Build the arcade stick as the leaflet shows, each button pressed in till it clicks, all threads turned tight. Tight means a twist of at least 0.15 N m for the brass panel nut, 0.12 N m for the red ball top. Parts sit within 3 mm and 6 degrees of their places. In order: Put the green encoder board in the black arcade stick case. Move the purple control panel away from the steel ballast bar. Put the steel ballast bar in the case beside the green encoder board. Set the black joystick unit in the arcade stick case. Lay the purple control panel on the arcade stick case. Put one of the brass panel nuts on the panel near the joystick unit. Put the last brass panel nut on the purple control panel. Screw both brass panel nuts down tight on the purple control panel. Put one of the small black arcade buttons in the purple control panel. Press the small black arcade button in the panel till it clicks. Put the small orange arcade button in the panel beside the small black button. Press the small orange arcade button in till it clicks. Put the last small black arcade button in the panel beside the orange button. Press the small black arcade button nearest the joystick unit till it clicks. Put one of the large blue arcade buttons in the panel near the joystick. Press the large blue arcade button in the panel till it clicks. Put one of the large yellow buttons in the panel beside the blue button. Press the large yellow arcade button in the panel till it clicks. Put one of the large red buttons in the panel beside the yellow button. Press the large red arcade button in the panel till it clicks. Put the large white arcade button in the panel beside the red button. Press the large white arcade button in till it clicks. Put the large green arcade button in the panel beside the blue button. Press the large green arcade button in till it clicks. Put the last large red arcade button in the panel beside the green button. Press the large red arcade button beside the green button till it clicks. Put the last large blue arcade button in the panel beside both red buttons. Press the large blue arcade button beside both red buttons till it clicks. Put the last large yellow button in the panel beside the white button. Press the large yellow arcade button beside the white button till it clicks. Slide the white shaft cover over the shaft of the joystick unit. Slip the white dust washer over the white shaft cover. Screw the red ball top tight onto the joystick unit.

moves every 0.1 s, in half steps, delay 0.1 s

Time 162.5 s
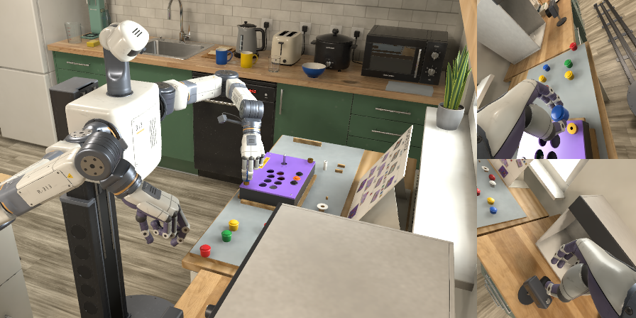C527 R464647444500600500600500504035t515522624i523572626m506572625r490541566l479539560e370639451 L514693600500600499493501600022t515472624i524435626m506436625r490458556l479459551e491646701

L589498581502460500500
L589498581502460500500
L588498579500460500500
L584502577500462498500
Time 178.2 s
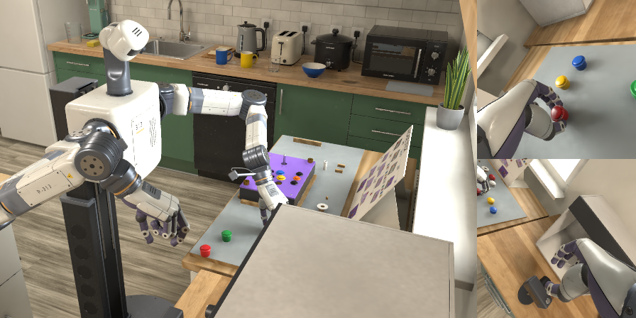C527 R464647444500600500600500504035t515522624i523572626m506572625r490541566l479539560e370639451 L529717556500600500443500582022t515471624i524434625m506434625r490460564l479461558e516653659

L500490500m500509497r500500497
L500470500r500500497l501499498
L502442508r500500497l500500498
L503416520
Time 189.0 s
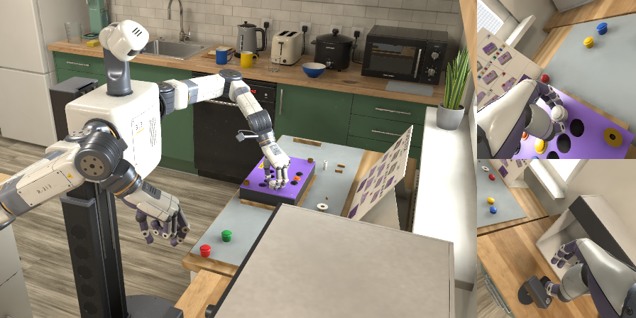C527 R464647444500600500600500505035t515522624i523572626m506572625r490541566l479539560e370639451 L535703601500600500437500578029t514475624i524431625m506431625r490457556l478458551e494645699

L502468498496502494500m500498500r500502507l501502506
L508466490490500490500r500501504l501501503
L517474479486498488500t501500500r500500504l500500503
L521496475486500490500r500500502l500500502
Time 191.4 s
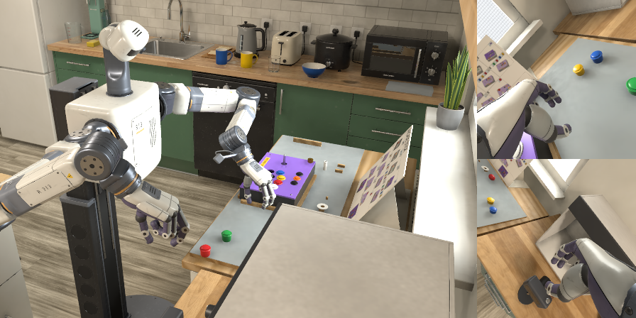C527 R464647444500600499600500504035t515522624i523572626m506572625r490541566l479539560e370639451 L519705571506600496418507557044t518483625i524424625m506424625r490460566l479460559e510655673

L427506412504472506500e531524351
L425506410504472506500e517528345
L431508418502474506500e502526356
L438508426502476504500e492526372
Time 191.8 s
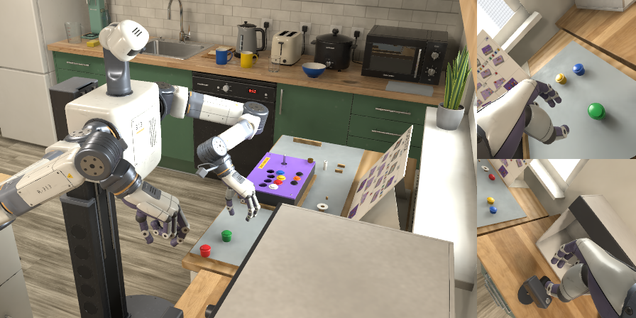C527 R464647443500600500600500504035t515522624i523572626m506572625r490541566l479539560e370639451 L504706554503600499409503541044t515483625i524424625m506424625r490460566l479460559e517660644

L454512445502482504500
L473516469502488502500
L490516488
L498510498
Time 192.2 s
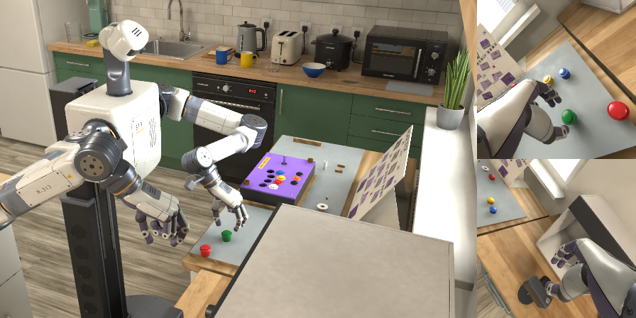C527 R464647443500600500600500505035t515522624i523572626m506572625r490541566l479539560e370639451 L496709545501600501405500530044t515483625i524424625m506424625r490460566l479460559e515664625

hold
hold
hold
L498514498
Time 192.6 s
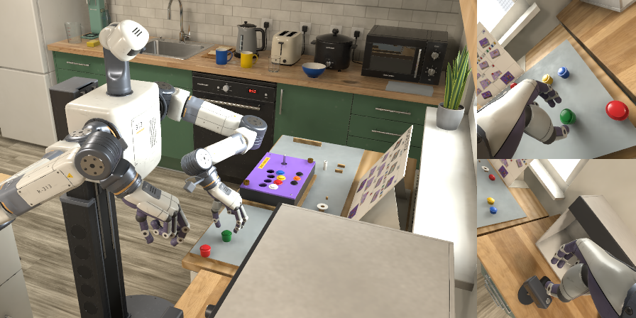C527 R464647444500600500600500505035t515522624i523572626m506572625r490541566l479539560e370639451 L496709545500600501405500530044t515483625i524424625m506424625r490460566l479460559e514665624

L496528496
L496538496
L498536498
L500522500
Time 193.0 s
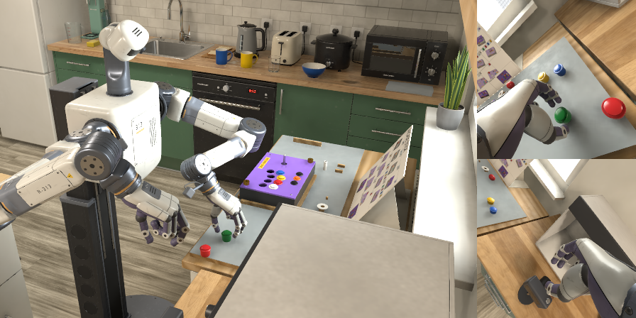C527 R464647444500600500600500504035t515522624i523572626m506572625r490541566l479539560e370639451 L496715544500600501405500530044t515483625i524424625m506424625r490460566l479460559e514667624

hold
hold
hold
L500502500t500494500i500506500m500506500
Lt500488500i500512500m500512500
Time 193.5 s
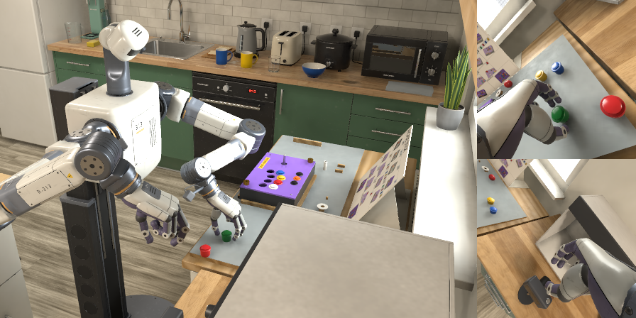C527 R464647444500600500600500504035t515522624i523572626m506572625r490541566l479539560e370639451 L496716544501600501405500530044t515483625i524424625m506424625r490460566l479460559e513669624

Lt500488500m500512500
Lt500498500i499500500m500501500
Lt500492498i499502499m500502499r500500499l500500499
Lt501485495i499506498m500506497r500500497l500500497
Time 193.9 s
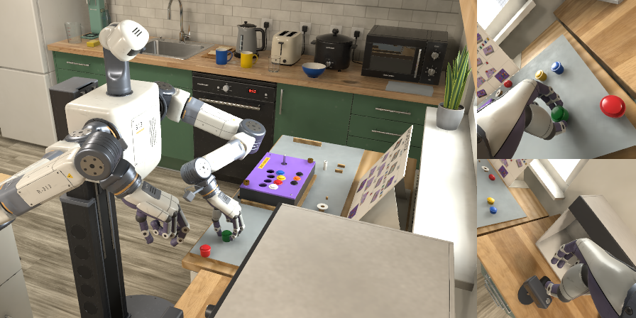C527 R464647444500600500600500504035t515522624i523572626m506572625r490541566l479539560e370639451 L496717544501600501405500530027t515474625i524432625m506433625r490460566l479461559e513669624

Lt502480494i499511498m500510497
L500498500m500510497r500500497
L500478500t501483495r500500497l501499498
L500454500i498510497l501499498e510472498
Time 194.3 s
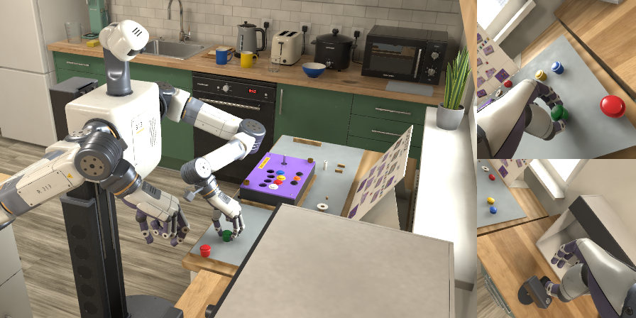C527 R464647444500600500600500504035t515522624i523572626m506572625r490541566l479539560e370639451 L496716544500600501405500530022t516471624i524434625m506434625r490460562l479460556e513669624

L504422508498504500500r500500497l500499498e516450506
L511406522500508500500r500500497l500500498e525418521
L524418553500518500500e526420571
L537444583500526502500i499509497r500499498l500500498e518442622
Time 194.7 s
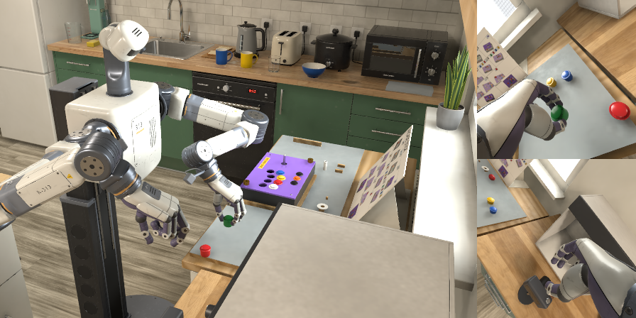C527 R464647443500600500600500504035t515522624i523572626m506572625r490541566l479539560e370639451 L497701547501600500406501534022t515471624i523434625m506434625r490460559l479459554e516660625

L545474605500532502500e503468660
L549490611500536500500e484488679
L550498613500538500500r499499499l500499499e462494687
L549500613500536500500
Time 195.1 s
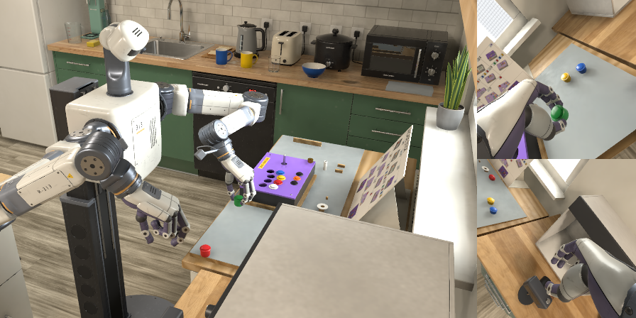C527 R464647444500600500600500505035t515522624i523572626m506572625r490541566l479539560e370639451 L506697566500600500416500553022t515471624i524434625m506434625r490459558l478459552e517652653

L549498613500536500500
L551500612500536500500r500499499
L551498612500536500500
L552500614500536500500
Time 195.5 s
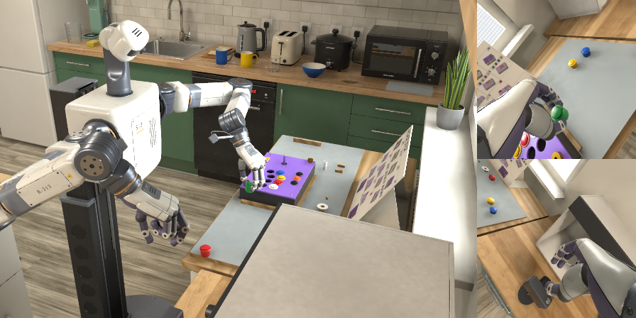C527 R464647444500600500600500504035t515522624i523572626m506572625r490541566l479539560e370640451 L515696588500600500431500572022t515471624i524434625m506434625r490458557l478458551e504650686

L550500613500538500500
L551500610500538500500
L551498610500538500500
L549500609500536500500
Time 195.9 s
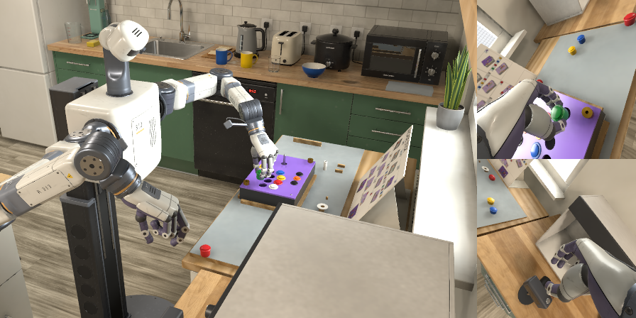C527 R463647444500600500600500504035t515522624i523572626m506572625r490541566l479539560e370640451 L525696610500600500451500587022t515471624i524434625m506434625r490458556l478458551e485646706

L545502603500534500500
L539506589500530498500
L526514559502522498500
L513522530
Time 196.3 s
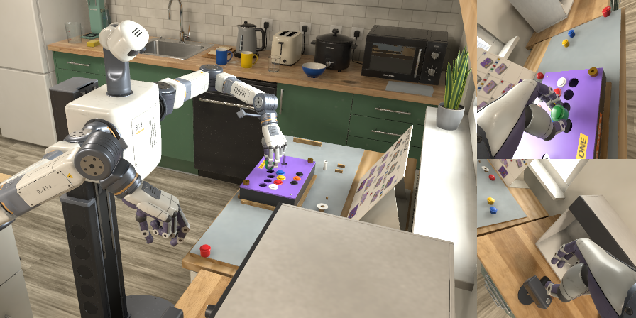C527 R464647444500600500600500504035t515522624i523572626m506572625r490541566l479539560e370640451 L534697629500600499470501595022t515471624i524434625m506434625r490458556l478458551e475644713

L502530508
L500528500
L500520498
L500508500
